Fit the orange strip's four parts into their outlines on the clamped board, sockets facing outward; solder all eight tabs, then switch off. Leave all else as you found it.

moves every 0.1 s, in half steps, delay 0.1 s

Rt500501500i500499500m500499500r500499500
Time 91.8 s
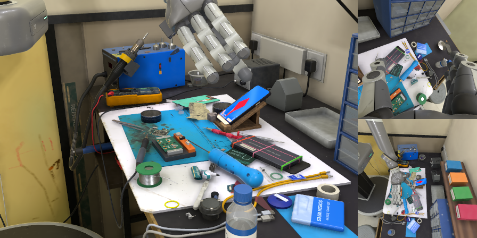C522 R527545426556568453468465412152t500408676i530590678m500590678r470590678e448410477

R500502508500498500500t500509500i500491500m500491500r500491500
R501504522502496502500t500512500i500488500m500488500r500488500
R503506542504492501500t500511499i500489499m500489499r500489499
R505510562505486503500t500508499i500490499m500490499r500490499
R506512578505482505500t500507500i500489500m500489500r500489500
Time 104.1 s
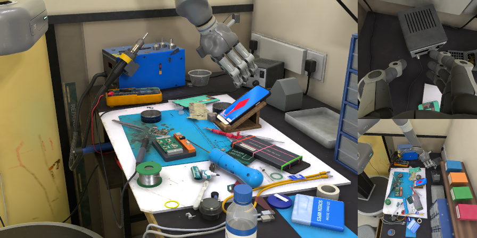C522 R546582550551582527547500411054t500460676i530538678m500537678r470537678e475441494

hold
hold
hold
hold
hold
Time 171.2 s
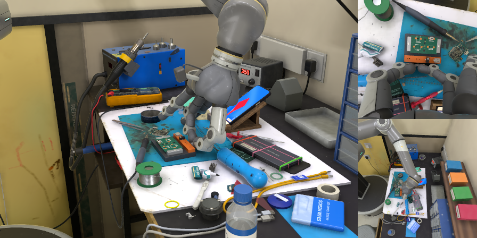C522 R510591445465593492462494592004t500483657i530620661m500511660r470619662e467470496

hold
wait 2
R500492500
R500484498502500498500
R493482497502504489500
R487484497504510479500
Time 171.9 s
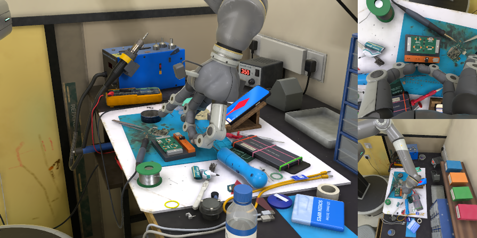C522 R510589444467594493462494592004t500483657i530620661m500511660r470619662e467469496

R485488495505512473500
R484494493506514470500e473458516
R482498493506514468500
R483498495506514468500
R482498493506514468500
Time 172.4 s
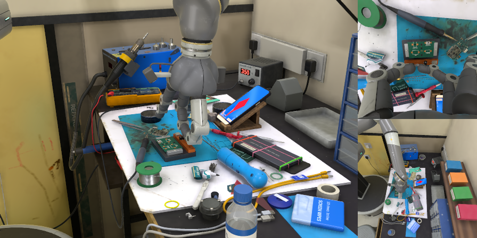C522 R506587443493600500473498596004t500483657i530620661m500511660r470619662e460457500

R482500493506512468500
R481500496506512468500
R483498495506514468500
R483500495506514470500t500501500i500499501m500498499
R483500495506514470500
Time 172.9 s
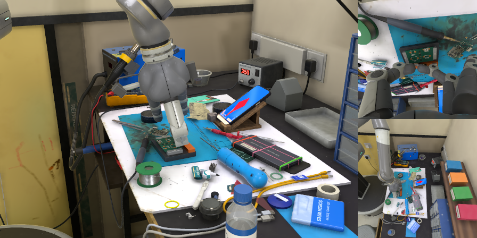C522 R502587442524597505486499599003t500484657i530620661m500510660r470619662e456446497

R483500495506514468500
R485502495506512468500
R485504497506512468500e516520497
R487504497506514468500t500502499e521524492
R489504496505512473500
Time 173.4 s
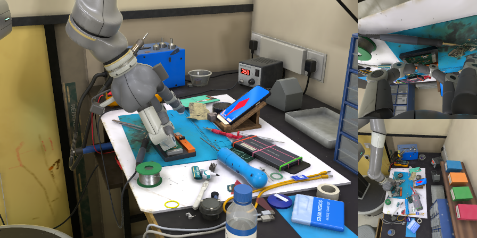C522 R498587441551586505498496600003t500483658i530619662m500510660r470619662e457448497

R491502498502508481500
R496500499502504489500
hold
hold
hold
